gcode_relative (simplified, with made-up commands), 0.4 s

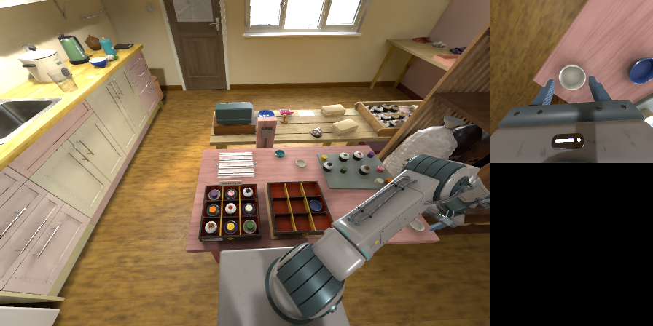R 265 -631 844, 0 0 -100, 72 70 0, 67. Base. Camera 2 145 1570, 66 -3 -75, -5 -100 0

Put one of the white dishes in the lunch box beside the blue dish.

G91 G1 X-0.9 Y1.0 Z-4.7
